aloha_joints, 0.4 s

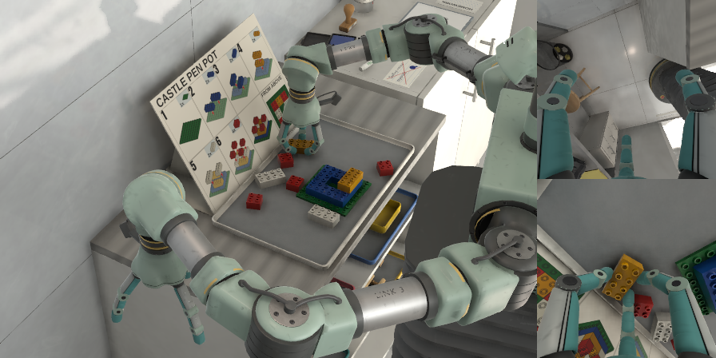R joints 74 52 -90 74 -124 90 75, 544 -422 825, 0 -3 -100, -20 98 -3, 32, tips 0 -30 147, 17 13 144, -16 13 145. L joints 99 47 -87 82 -129 124 -98, 552 329 1058, 0 0 -100, 0 -100 0, 142, tips 0 82 147, 71 -41 147, -71 -41 147. Torso joints 378. Base. Camera 88 1199 2171, 24 -72 -65, -95 -31 0
[1.728, 0.823, -1.522, 1.434, -2.245, 2.169, -1.707, 1.00, 0.000, 0.082, 0.147, 0.071, -0.041, 0.147, -0.071, -0.041, 0.147, 1.299, 0.915, -1.569, 1.288, -2.170, 1.577, 1.301, 0.23, 0.000, -0.030, 0.147, 0.017, 0.013, 0.144, -0.016, 0.013, 0.145, 0.378, 0.000, 0.000, 0.000]

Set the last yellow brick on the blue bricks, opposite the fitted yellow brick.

[1.728, 0.824, -1.522, 1.435, -2.245, 2.170, -1.707, 1.00, 0.000, 0.082, 0.147, 0.071, -0.041, 0.147, -0.071, -0.041, 0.147, 1.377, 0.958, -1.594, 1.431, -2.183, 1.646, 1.217, 0.08, 0.000, -0.016, 0.142, 0.011, 0.005, 0.141, -0.009, 0.003, 0.140, 0.378, 0.000, 0.000, 0.000]
